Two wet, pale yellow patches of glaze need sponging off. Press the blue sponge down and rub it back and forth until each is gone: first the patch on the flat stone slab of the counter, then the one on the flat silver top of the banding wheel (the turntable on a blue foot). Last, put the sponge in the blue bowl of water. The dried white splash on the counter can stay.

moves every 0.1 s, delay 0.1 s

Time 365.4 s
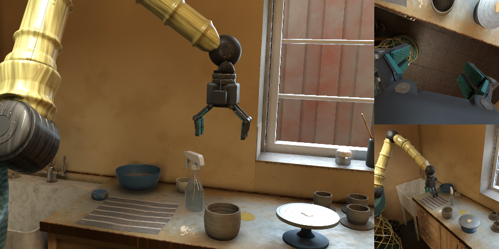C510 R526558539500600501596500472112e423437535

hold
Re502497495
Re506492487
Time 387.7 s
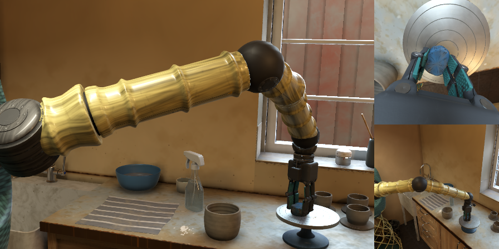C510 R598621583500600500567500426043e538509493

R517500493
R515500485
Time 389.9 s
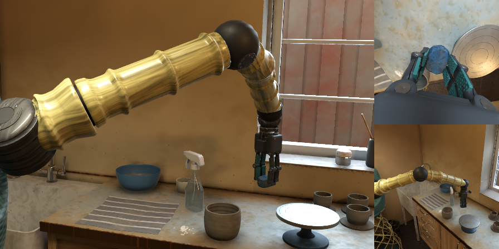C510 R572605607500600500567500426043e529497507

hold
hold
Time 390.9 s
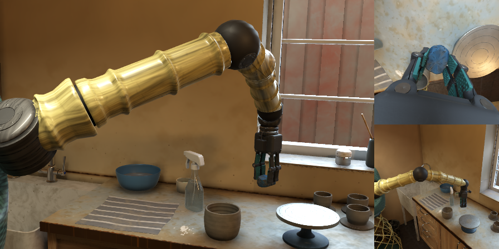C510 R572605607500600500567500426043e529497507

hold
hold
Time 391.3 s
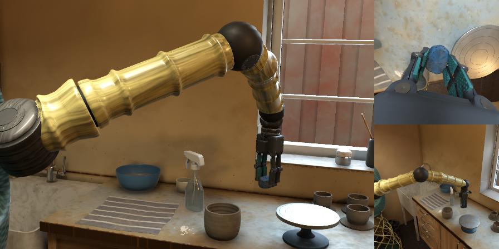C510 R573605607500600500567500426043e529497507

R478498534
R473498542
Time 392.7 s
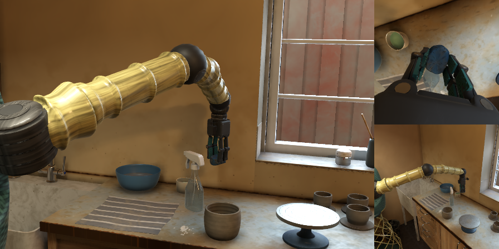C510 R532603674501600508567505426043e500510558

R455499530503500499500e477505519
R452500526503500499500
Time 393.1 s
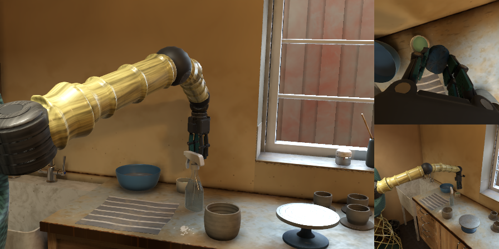C510 R510604689502599512567508426043e487512569

R448501513
R447502510502500500500
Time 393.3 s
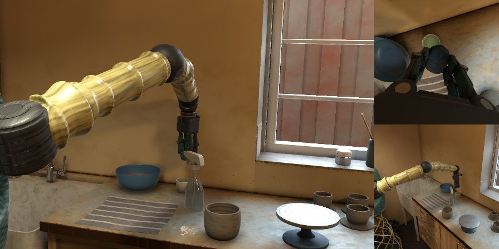C510 R498604692502599513567509426043e481510572

R447504510502500500500e480492507
R447505510502499500500e479495509
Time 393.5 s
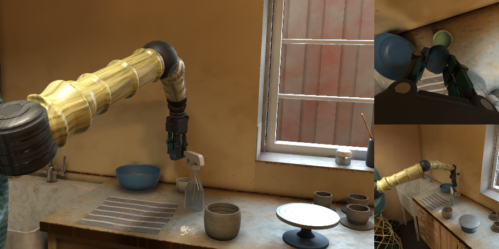C510 R490604694502599515567510426043e479508573

R447508509e476498511
R447510510501500500500e474501512
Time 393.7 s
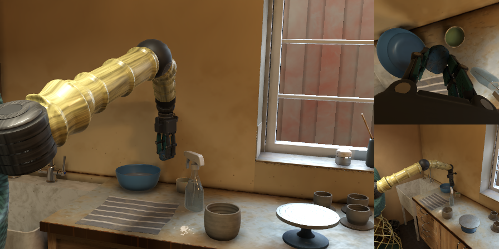C510 R478606697502599516568510427043e474507575

R448513512e472508514
R451515513
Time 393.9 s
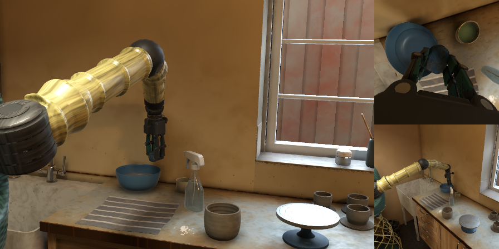C510 R467608700502599516567510427043e469508578

R460516513
R469516512
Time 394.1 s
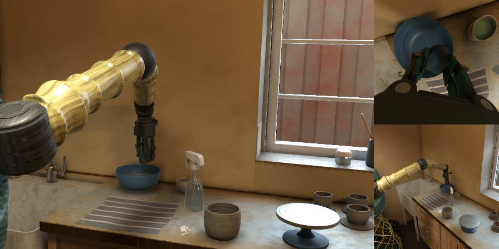C510 R455613704502599516567510427043e459512583

R482511509
R491506504501500500500
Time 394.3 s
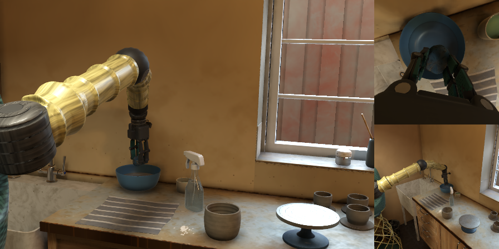C510 R450616706502599516567510427043e455515585

R497502501
hold
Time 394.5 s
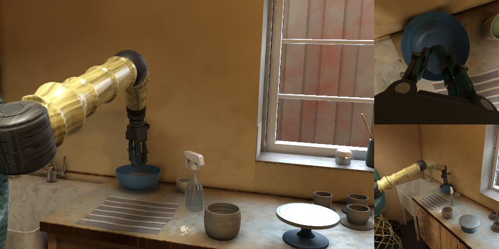C510 R450616707502599516567511427043e455516585

R500499500
hold
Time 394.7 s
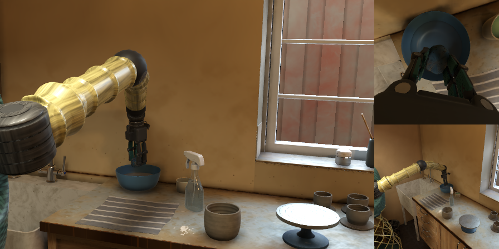C510 R449616707502599517567511427043e455516585

hold
hold
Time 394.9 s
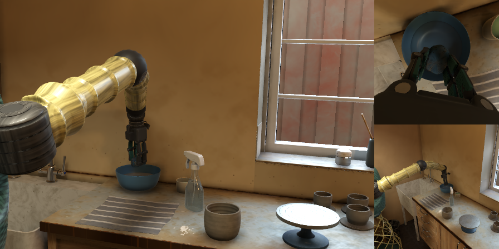C510 R449616707502599517567511427043e455516585

R501500500
R502501500
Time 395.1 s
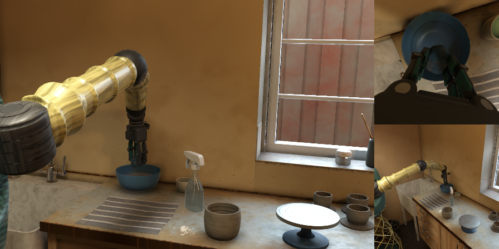C510 R450616707502599517567511427043e455516585

R503502499
hold
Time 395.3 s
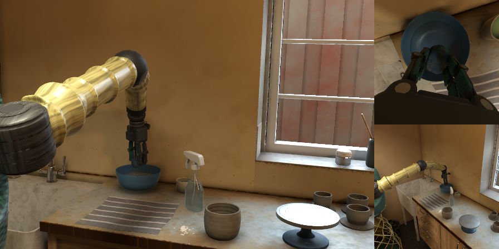C510 R450617707502599517567511427043e455516585

hold
R500499500
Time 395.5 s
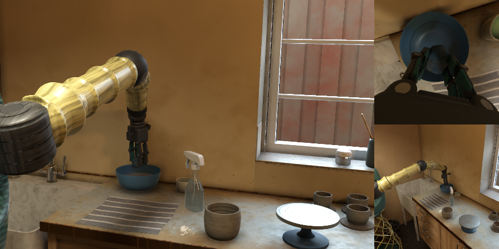C510 R451617707502599517567511427043e455516585

hold
R500501500
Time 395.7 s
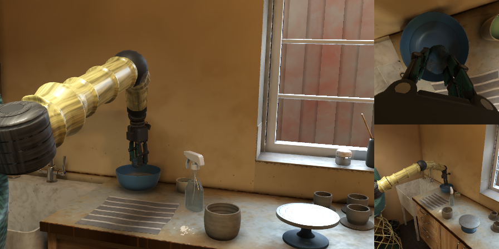C510 R451617707502599517567511427043e456516585

R499507500
R497516501
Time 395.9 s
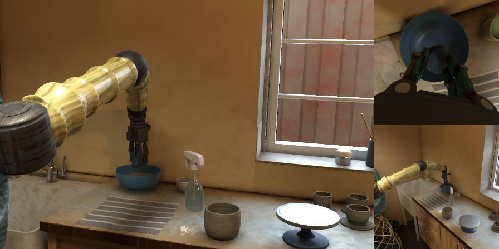C510 R451618707502599517567511427043e455517586

R496526501499500500500
R496532501498500500500
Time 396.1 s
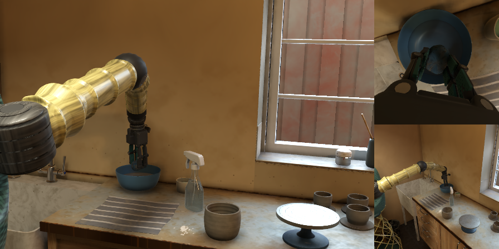C510 R450622707502599517567511427043e455518586

R497530500e497524506
R499524500499500500500e500521503
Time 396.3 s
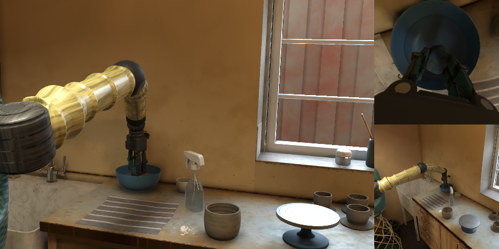C510 R449629707502599515567510427043e453524588

R500516499
R499509500
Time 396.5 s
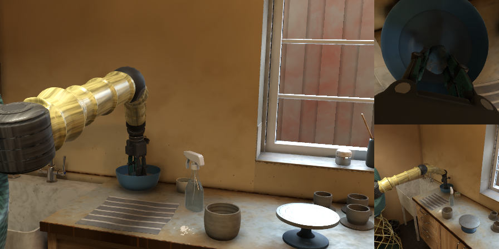C510 R449634707502599514567509427043e453529589

R499505500
hold
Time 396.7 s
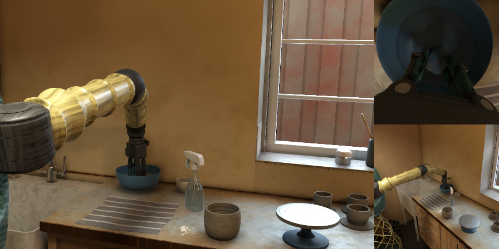C510 R449635707502599514567509427043e453530589

hold
hold
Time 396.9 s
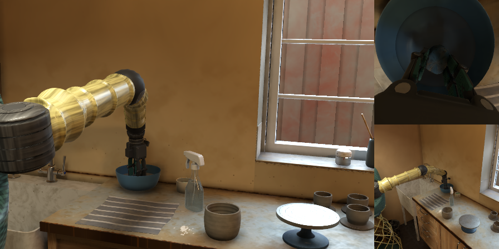C510 R449636707502599514567509427043e453531589

R500499499500500500535
hold
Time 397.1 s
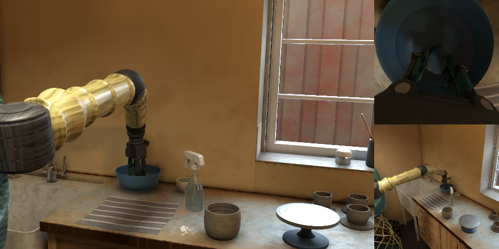C510 R449636707502599514567509427048e453531589

hold
hold
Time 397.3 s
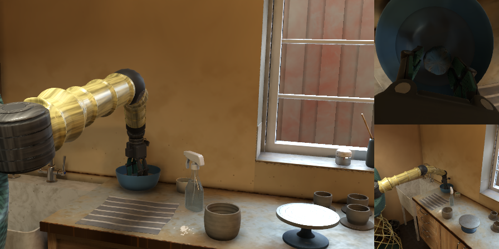C510 R449635707502599514567509427078e453530589

hold
hold
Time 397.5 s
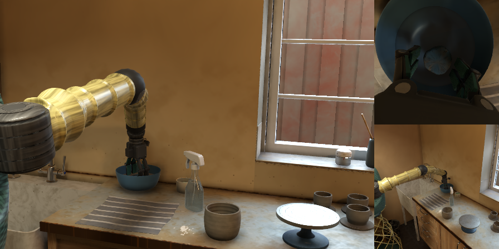C510 R449635707502599514567509427078e453530589

R499495499500500500509
R499485497
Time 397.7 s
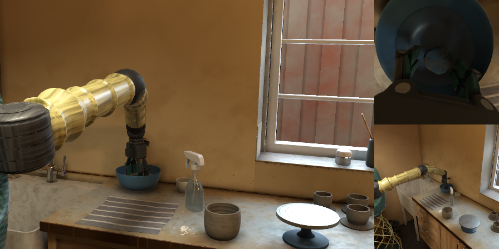C510 R449635707502599514567509427078e453530589

R500473494500500500515
R499461489
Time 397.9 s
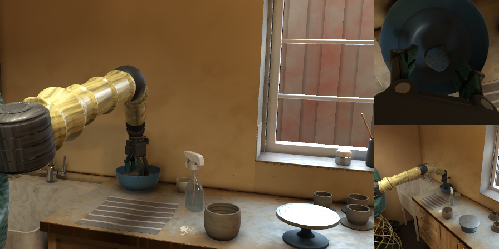C510 R449631706502599514567509427090e454528588

R498454484500500500509
R498452480e512453484
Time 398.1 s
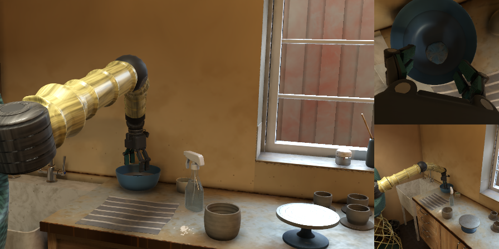C510 R449622704502599515567510427099e455519586

R498455478499500500507e512456482
R499461479e510461482
